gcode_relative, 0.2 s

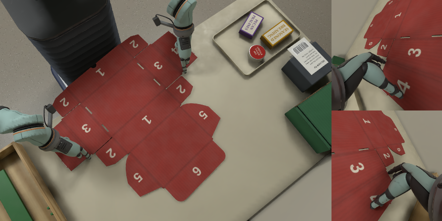R 498 -224 16, -11 -7 -99, 89 44 -13, 61, tips 13 -11 103, 13 89 104, 5 37 62. L 431 238 15, -13 5 -99, -94 33 14, 61, tips 13 11 103, 13 -89 104, 5 -37 62. Base. Camera 784 -84 966, -23 17 -96, 58 82 1

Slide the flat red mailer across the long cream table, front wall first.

T1 G91 G1 X-26.9 Y-4.5 Z0.0 A0.3 B0.0 C-3.2 S61.0
T2 G91 G1 X0.0 Y0.0 Z0.0 A0.0 B0.0 C0.0 S60.2
